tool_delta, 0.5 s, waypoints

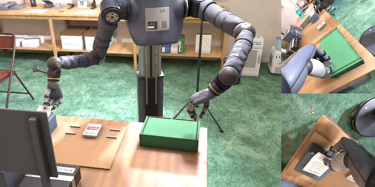R -480 742 1337, -17 47 -87, 9 88 46, 0, tips 15 39 124, 21 50 125, 4 53 124, -12 47 122, -28 49 109. L 230 684 1144, 0 100 0, 98 0 -21, 6, tips 15 -36 124, 21 -57 126, 4 -58 126, -12 -58 122, -28 -60 109. Camera 836, -1 45 89, 100 2 0

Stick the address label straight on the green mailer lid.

R453440463500485492501t501509497i500495498m500498499r500500500l500500500 L501500500i500500500m500500500r500499500l500500500
